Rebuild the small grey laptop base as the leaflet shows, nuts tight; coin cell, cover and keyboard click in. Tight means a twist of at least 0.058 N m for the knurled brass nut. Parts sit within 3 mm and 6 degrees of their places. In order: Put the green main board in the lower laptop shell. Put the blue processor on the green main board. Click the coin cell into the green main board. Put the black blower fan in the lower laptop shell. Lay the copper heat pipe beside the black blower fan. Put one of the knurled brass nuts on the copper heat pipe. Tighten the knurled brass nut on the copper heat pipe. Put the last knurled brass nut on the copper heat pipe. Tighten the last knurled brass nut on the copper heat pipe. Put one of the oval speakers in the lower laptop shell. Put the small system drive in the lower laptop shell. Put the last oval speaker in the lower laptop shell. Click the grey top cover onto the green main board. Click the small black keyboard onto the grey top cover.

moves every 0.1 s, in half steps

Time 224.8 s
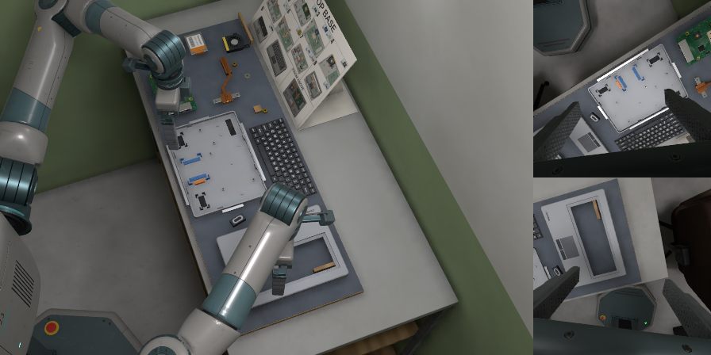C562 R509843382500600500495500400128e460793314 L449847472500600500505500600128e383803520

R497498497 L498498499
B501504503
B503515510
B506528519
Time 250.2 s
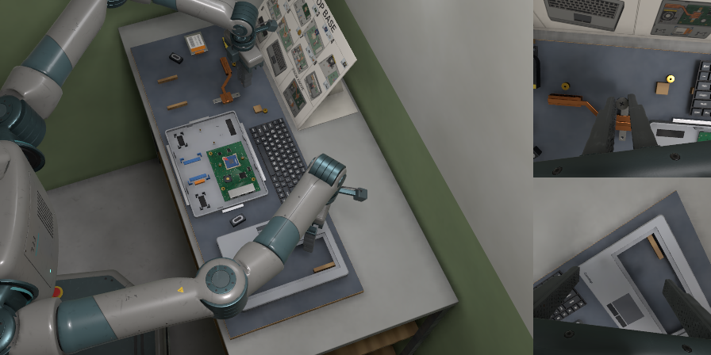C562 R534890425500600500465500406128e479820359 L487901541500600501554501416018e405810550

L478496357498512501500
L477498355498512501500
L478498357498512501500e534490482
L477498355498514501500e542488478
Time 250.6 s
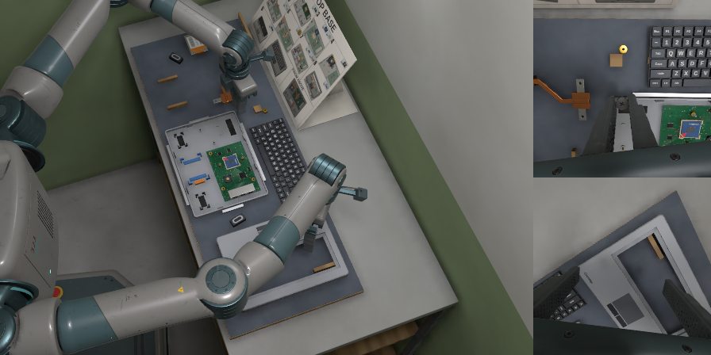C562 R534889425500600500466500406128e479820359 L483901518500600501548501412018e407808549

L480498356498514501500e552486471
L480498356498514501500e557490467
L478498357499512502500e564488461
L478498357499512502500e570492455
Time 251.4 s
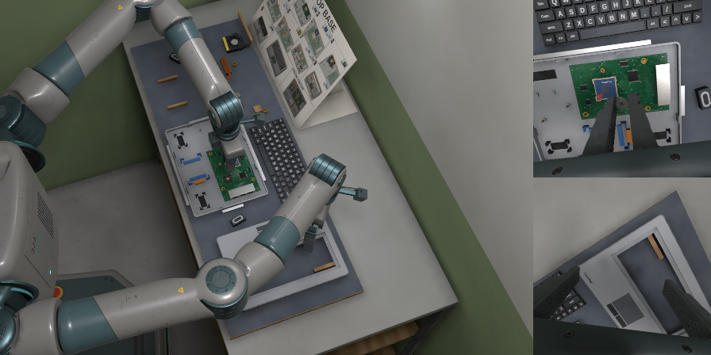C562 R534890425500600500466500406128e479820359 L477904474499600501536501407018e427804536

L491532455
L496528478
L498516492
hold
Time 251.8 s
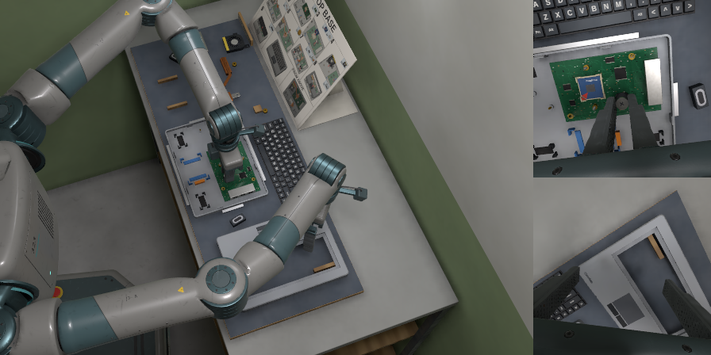C562 R534889425500600500466500406128e479820359 L477908470499600500535500406018e431807533

hold
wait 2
L499500498
L499502496499500498500
L499506496
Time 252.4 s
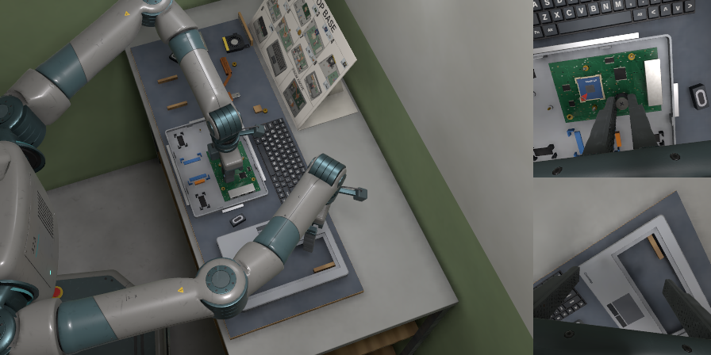C562 R534889425500600500465500406128e479820359 L477909470500600500535500406018e431807533

L497508497
L498508499
L498508499
L499508498
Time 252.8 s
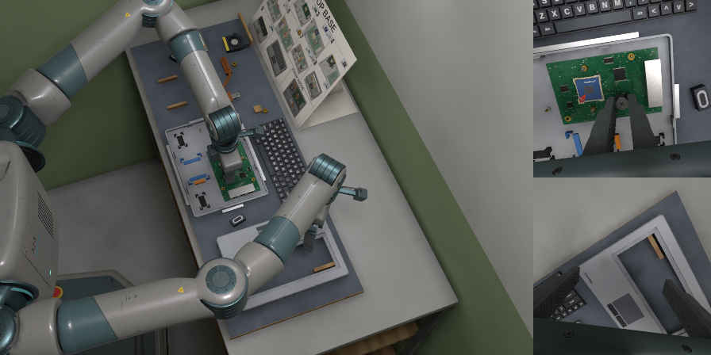C562 R534889425500600500466500406128e479820359 L477910470500600500535500406018e431808533

L499508498
L499506498
L498502499502500499510
L498500499500500500506
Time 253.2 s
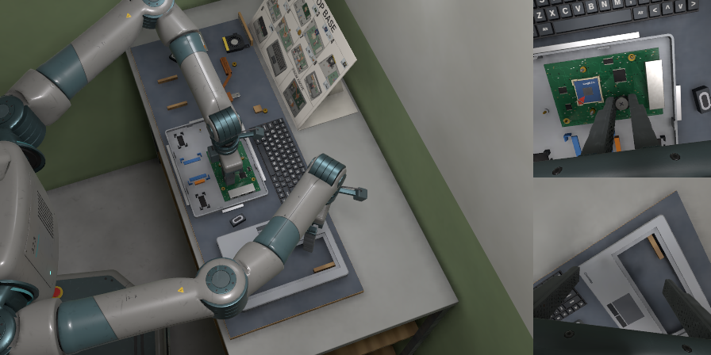C562 R534889425500600500466500406128e479820359 L477912470500600500535500406029e431809533

hold
L497498497500500500500
hold
hold
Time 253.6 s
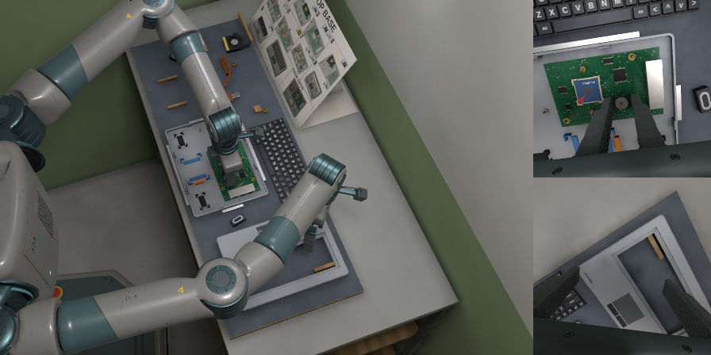C562 R534889425500600500466500406128e479820359 L477912470500600500535500406028e432809533

hold
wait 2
L498492499
L498486499500500500475
L498486499
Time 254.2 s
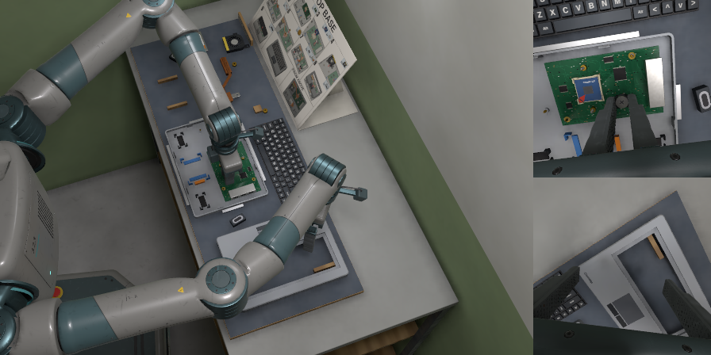C562 R534889425500600500466500406128e479820359 L477911470500600500535500406019e431809533

hold
hold
hold
L499502498
L498508499
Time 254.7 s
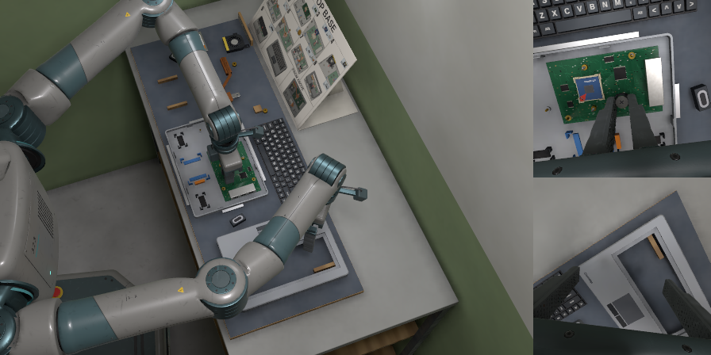C562 R534889425500600500466500406128e479820359 L477910470500600500535500406018e431808533

L498512499
L498514499
L499514498
L498516499
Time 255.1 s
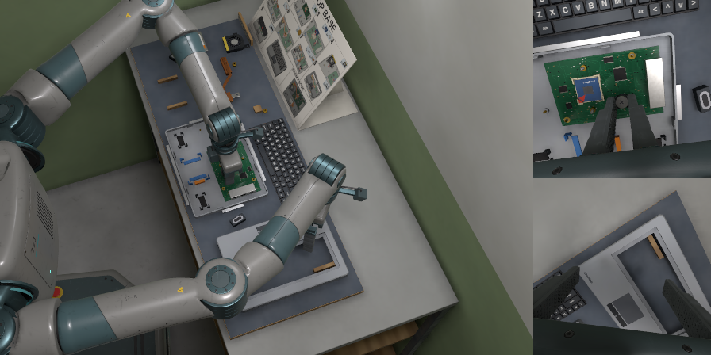C562 R534889425500600500466500406128e479820359 L477912470500600500535500406018e431809533

L498518499
hold
hold
hold
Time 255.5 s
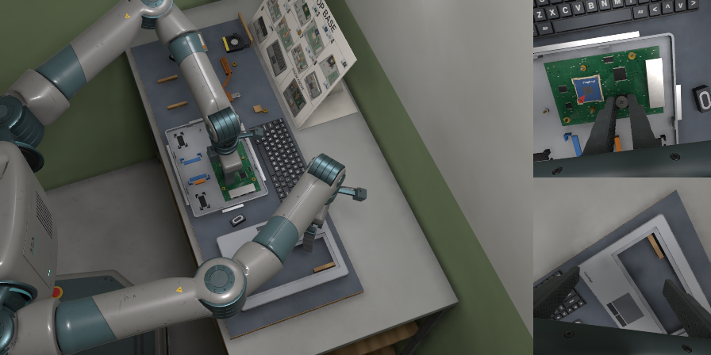C562 R534889425500600500466500406128e479820359 L477912470500600500535500406018e431810533

L498520499
L498524499
L496524499501500502500
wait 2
L496528501
L494530502
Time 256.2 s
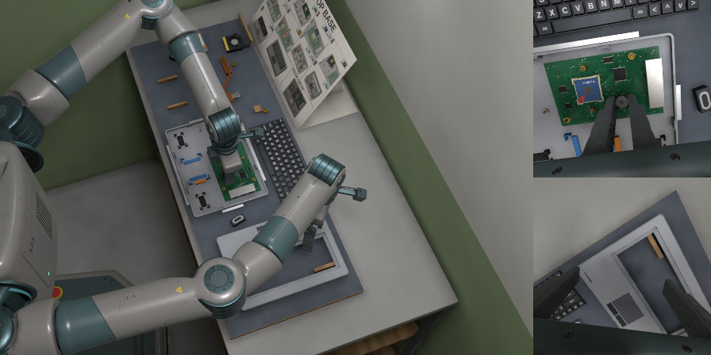C562 R534889425500600500466500406128e479820359 L477912469500600500535500406018e432810533

hold
hold
L494514502e507502494
L496502501501500502510
L496498501501500502506
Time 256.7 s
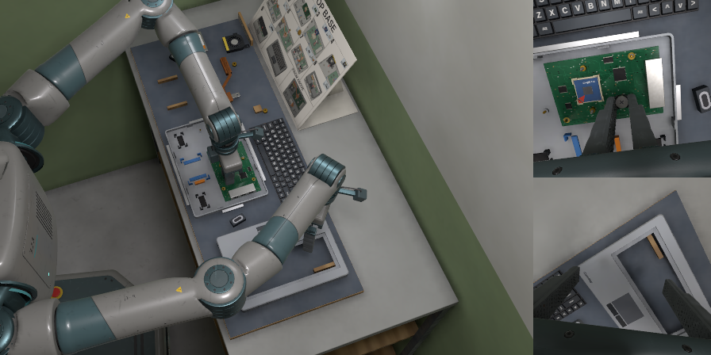C562 R534890425500600500465500406128e479820359 L477912470500600500535500406026e432809533

L496498499
hold
L495490497
L495488497
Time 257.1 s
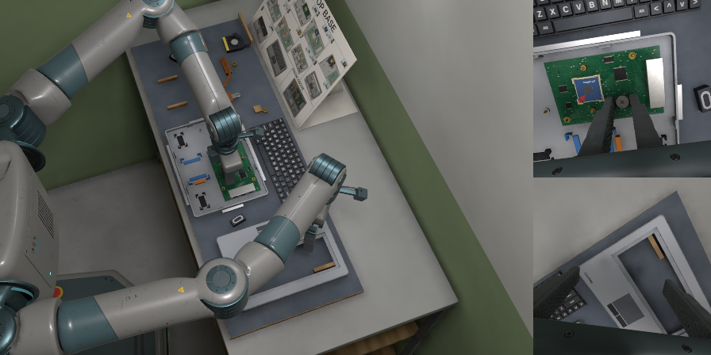C562 R534889425500600500466500406128e479820359 L476912470500600500535500406024e432809533

L498486499501500502500
L498488499
hold
hold
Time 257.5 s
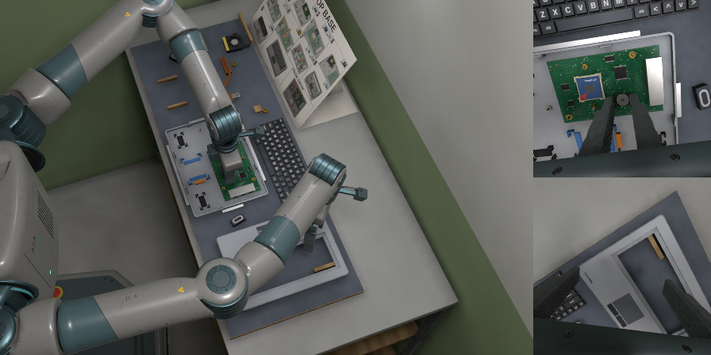C562 R534889425500600500466500406128e479820359 L476910470499600500535501406024e431808533

L498496499
L498496499500500500476
hold
hold
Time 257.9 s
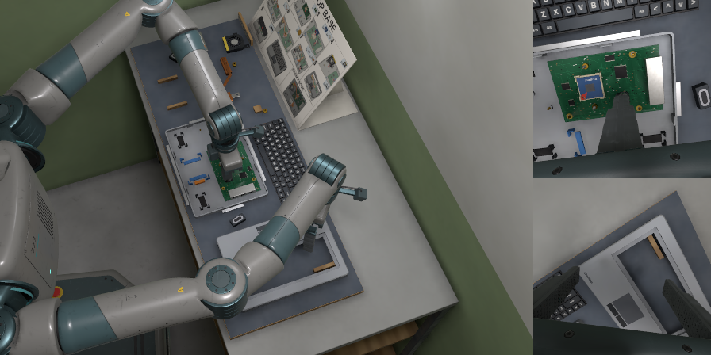C562 R534889425500600500466500406128e479820359 L476910470499600500535501406000e431808533

hold
L499502498
L499508498
L498512499
L498514499
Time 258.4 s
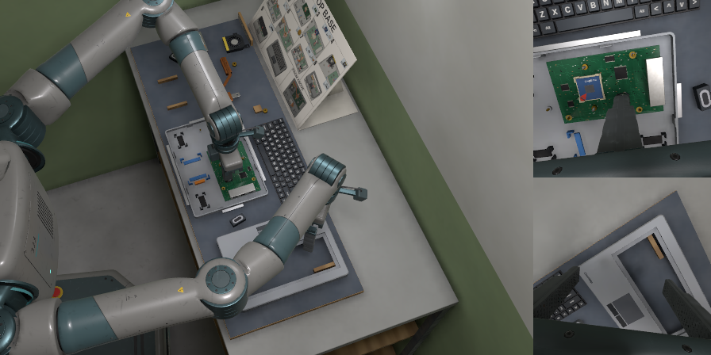C562 R534889425500600500466500406128e479820359 L476911470499600500535501406000e431808533

L497516497
L497518497
L497520497
hold
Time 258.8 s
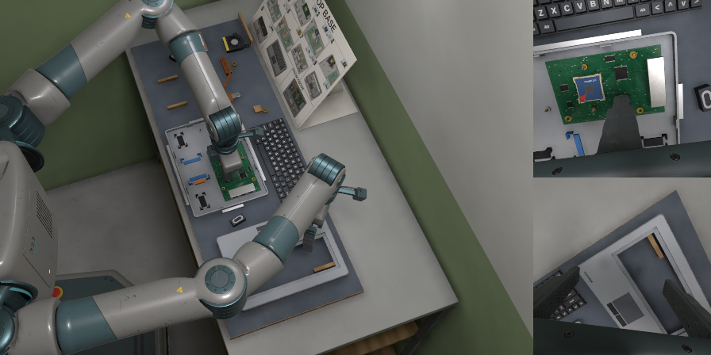C562 R534889425500600500466500406128e479820359 L476912470499600500535501406000e432809533

hold
L498486499
L499458504500496500500
L498438530500480500500e469468521
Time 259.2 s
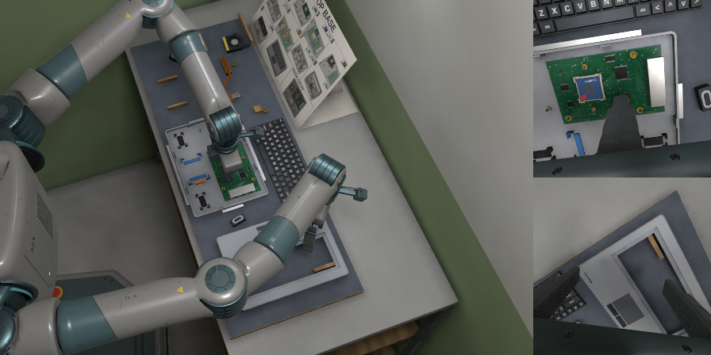C562 R534890425500600500466500406128e479820359 L476910470499600500535501406000e431808533

L496432559500458500510e453468532
L496452595500436500508e433480548
L496474618500420500514e425496552
L497490630501412502500
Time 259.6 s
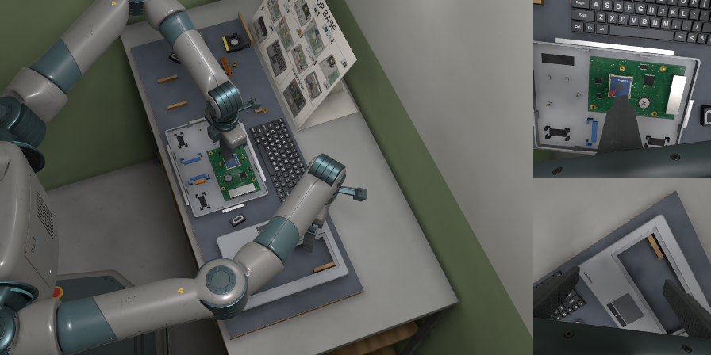C562 R534889425500600500466500406128e479820359 L476902484499600500562500421000e421804540

L499496629502408501523
L499498623502408501500
L498498619502408501508
L497498615502408499500e447510527
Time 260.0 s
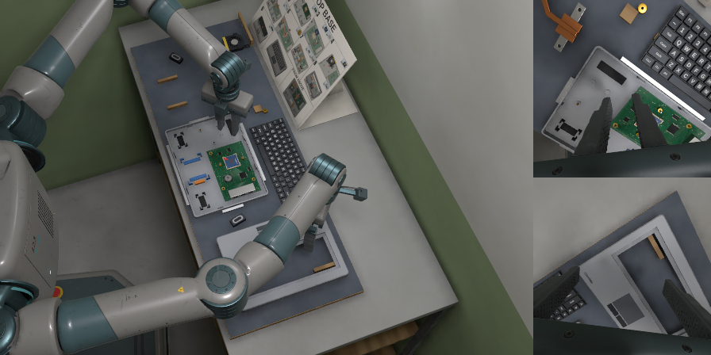C562 R534889425500600500465500406128e479820359 L476901505498600499593501464031e408807548

L497498613502406499509e458506520
L498498611504406499500
L498498611504408501508
L498498609502408501500
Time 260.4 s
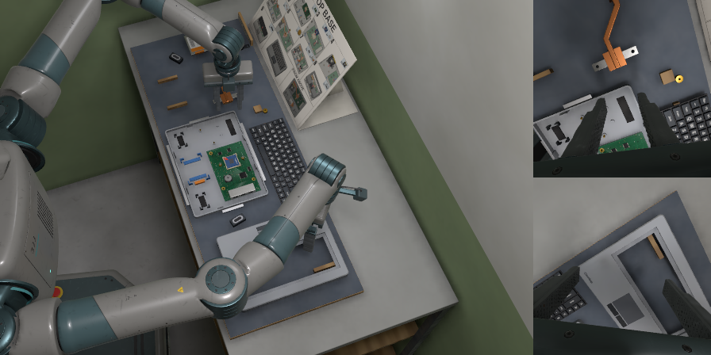C562 R534889425500600500466500406128e479820359 L476901524499600499599502517048e400808552

L498498609502408501507e472524512
L498498609502408499500
L498498611504408499508
L499496613504408499500
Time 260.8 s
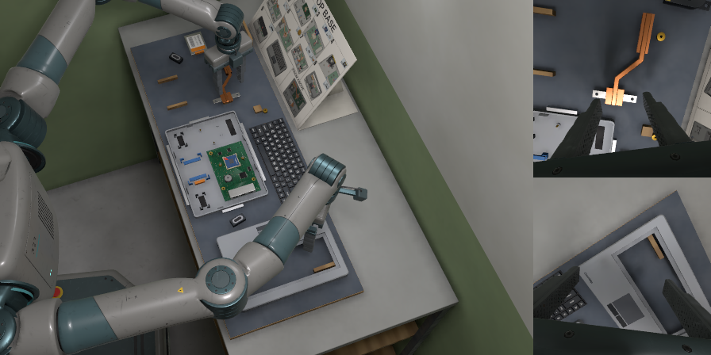C562 R534890425500600500466500406128e479821359 L476902540499600498580502560063e395811554

L497496615502406501506
L498498617502406501500e508506498
L497498621502408499500e513502496
L499498627504408499500
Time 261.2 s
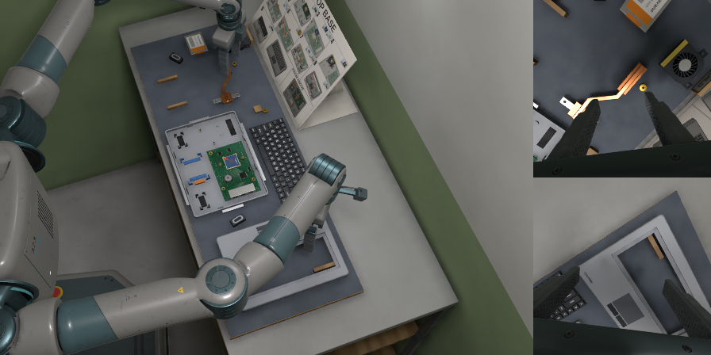C562 R534889425500600500466500406128e479820359 L476902562499600498532502595069e394813554

L497500630504410499500
L499510623504418501500
L499518606504432501500
L498528575504452499500
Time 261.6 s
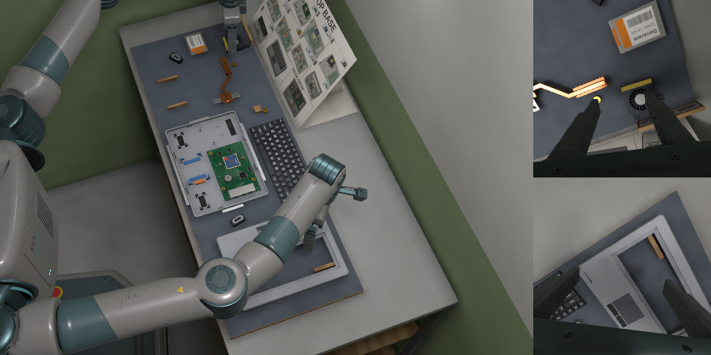C562 R534889425500600500466500406128e479820359 L476903583499600499484501599069e400815553

L499530542504472499500
L499524517502486499500
hold
hold
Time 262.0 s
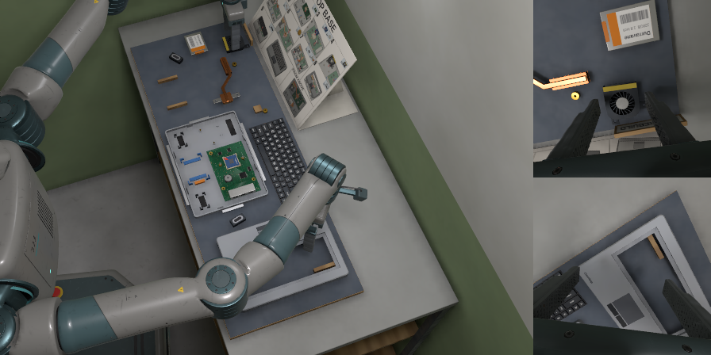C562 R534889425500600500466500406128e479820358 L476908589499600499471501596069e403818551

hold
hold
L497510497501502498500
L499524496503502497500
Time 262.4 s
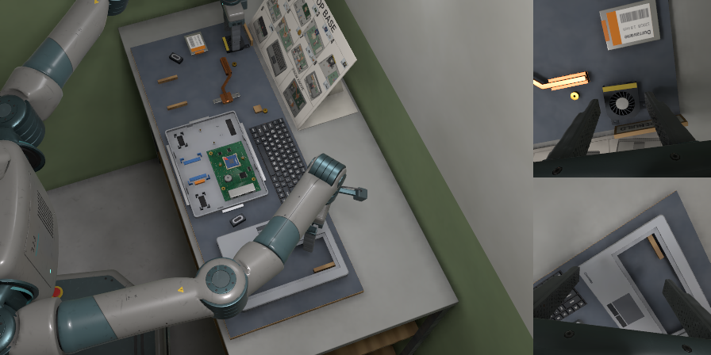C562 R534889425500600500466500406128e479820359 L477909589500600500471500596069e403818551

L499532496
L499528496e517512493
L499516498
hold
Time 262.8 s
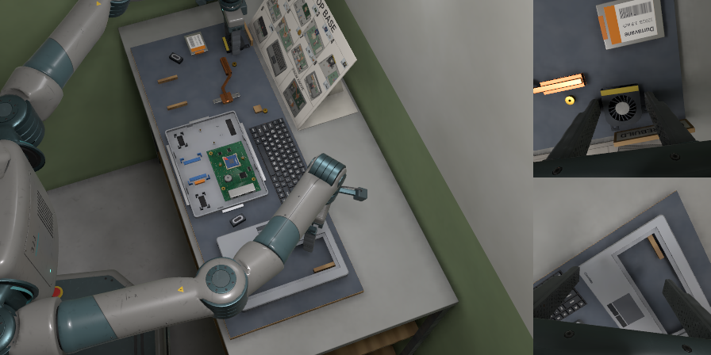C562 R534889425500600500466500406128e479820359 L477914589500600501472500596069e403820551

hold
L499498496500500500460
L499498496500500500460
L499498496500500500460
L497496497
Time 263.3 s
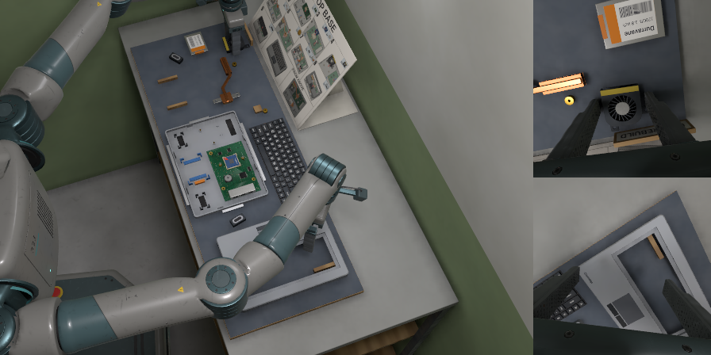C562 R534889425500600500466500406128e479820358 L477914589500600500472500596069e404820551

hold
hold
L497496497500500500490
L497496497500500500490
L497496497500500500490
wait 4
L499476498
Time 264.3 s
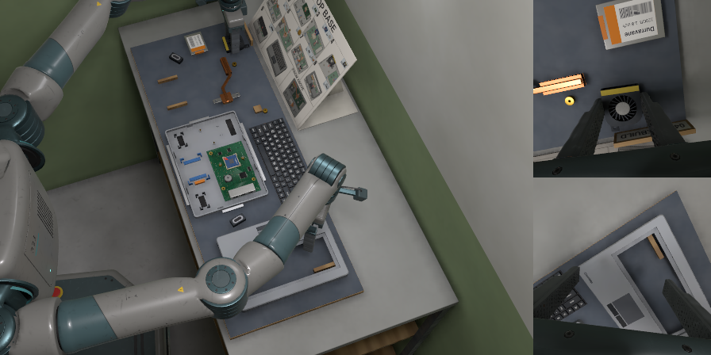C562 R534889425500600500466500406128e479820359 L477914589500600500472500596055e404820551

L499454496502502499500
L496432487502512499500
L492426473500526500500
L492438448500548500500
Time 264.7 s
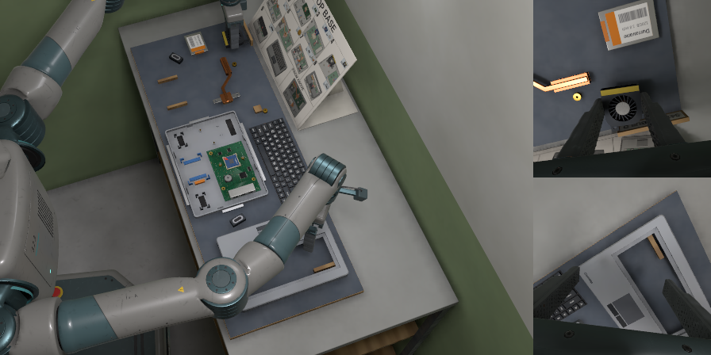C562 R534889425500600500466500406128e479820358 L477906588501600501477499597055e400816552

L489456426500568500500e468478511
L488476412500582500500e470484511
L485488409498588501500e471488508
L485494411499590502500
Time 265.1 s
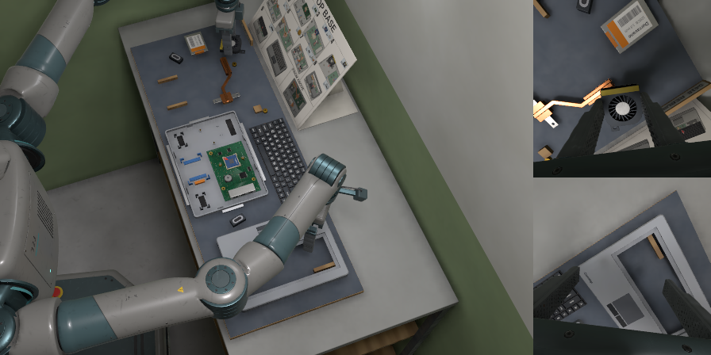C562 R534889425500600500465500406128e479820359 L475900575501600501519498598055e393813555

L486498415499592502500
L489496416498592501500
L489496418500590500500
L488496420500590500500
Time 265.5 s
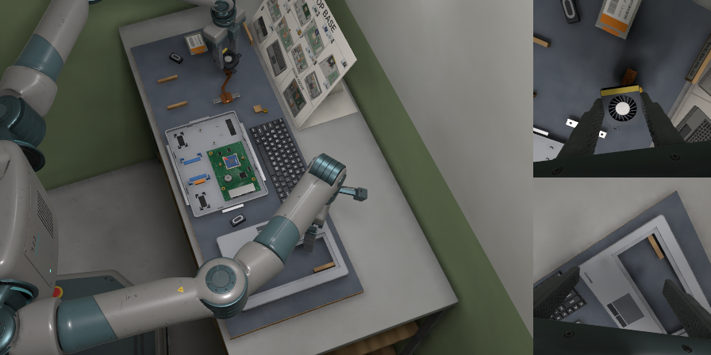C562 R534889425500600500466500406128e479820359 L473900561501600501566499575055e389813556

L488498422500590500500e500498500
L488498422498590501500e506496498
L489498424498590501500e508496498
L489496424500590500500e510498497
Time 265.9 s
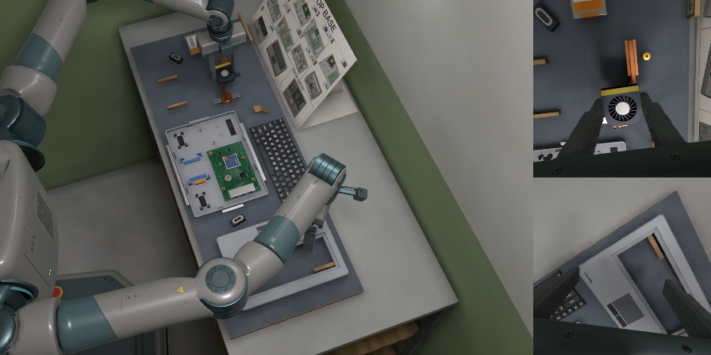C562 R534889425500600500466500406128e479820359 L472901550501600501593499538055e388812556

L488498422500592500500e512498497
L488496422500592500500e513498496
L488496420501592502500e517496495
L488496420501590502500e519498495
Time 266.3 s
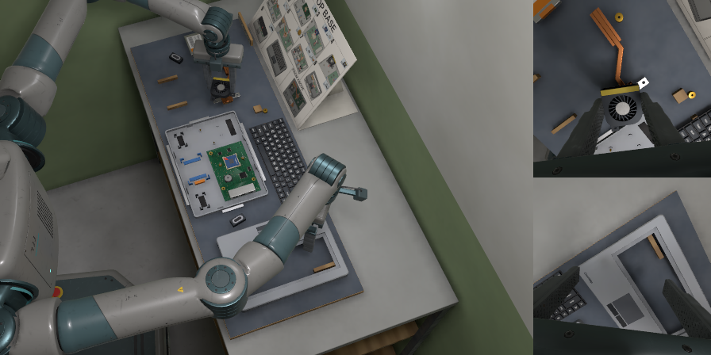C562 R534889425500600500466500406128e479820359 L470901538501600501599499486055e389812556

L489498418498590501500e521498494
L489500416498590501500e523498493
L488500412498590501500e532492489
L487504410500588500500
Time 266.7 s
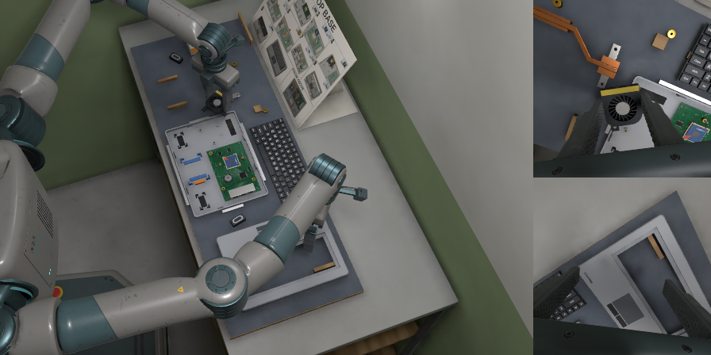C562 R534889425500600500466500406128e479820359 L469901523501600500574500433055e392811555

L488510412501584502500
L488522429501568502500
L491532446500552500500
L493534469498530501500
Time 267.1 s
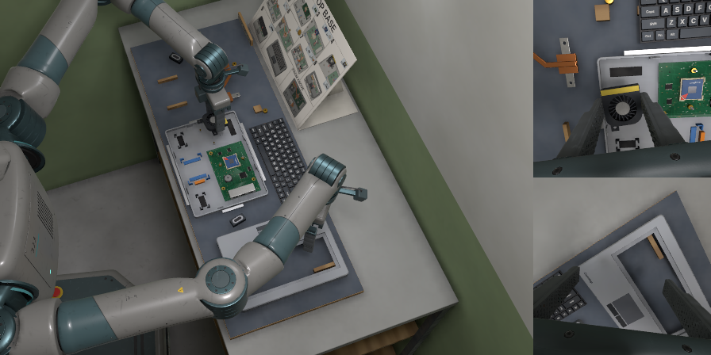C562 R534889425500600500466500406128e479820359 L467904510500600501540501408055e398811553

L496528485
hold
L499506496
L499500498
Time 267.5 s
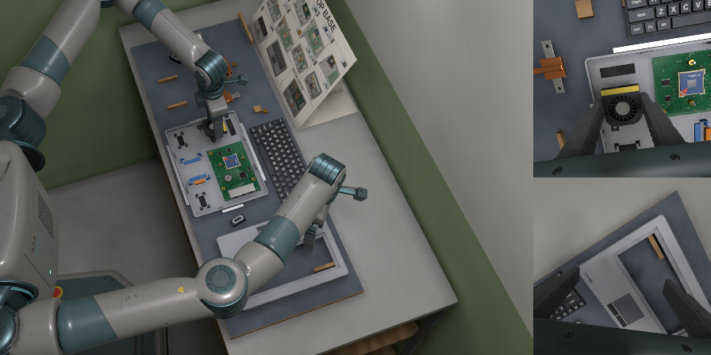C562 R534889425500600500466500406128e479820359 L467908509500600500534500406055e399813553

hold
hold
L498498499
hold
hold
L498498499
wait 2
L498500499
L498504499501500498500
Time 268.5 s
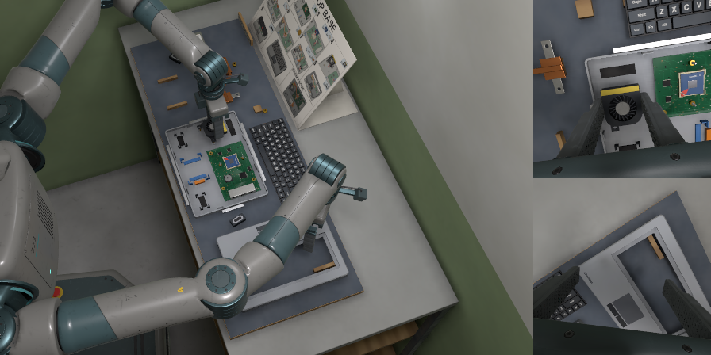C562 R534889425500600500466500406128e479820359 L467908509500600500534500406055e399813553

L500508500
L499510498
L499510498
L499510498
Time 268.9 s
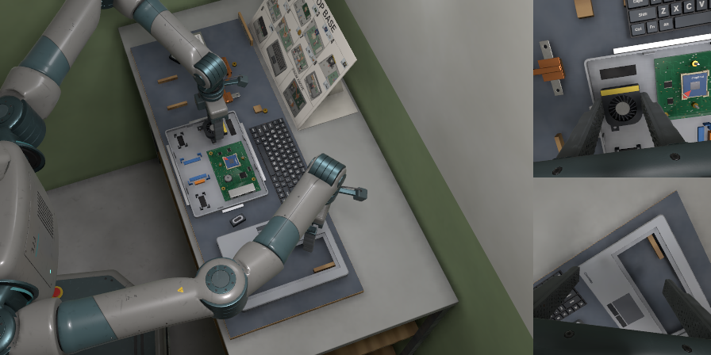C562 R534889425500600500466500406128e479820359 L467910509501600500534500406055e399814553

L499510498
L498510499
hold
L498502499
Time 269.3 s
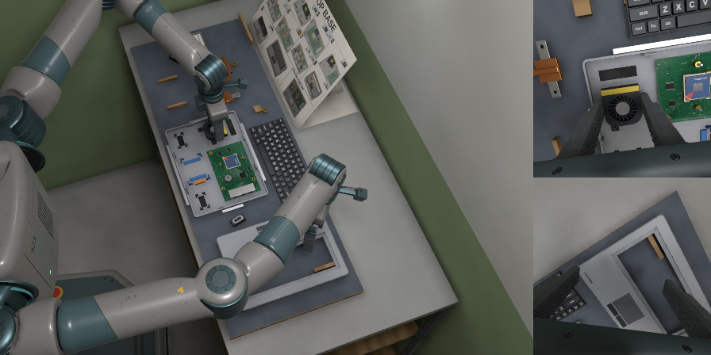C562 R534889425500600500466500406128e479820359 L467912509501600500534500406055e400814552

L498500499500500500510
L498500499500500500507
hold
hold
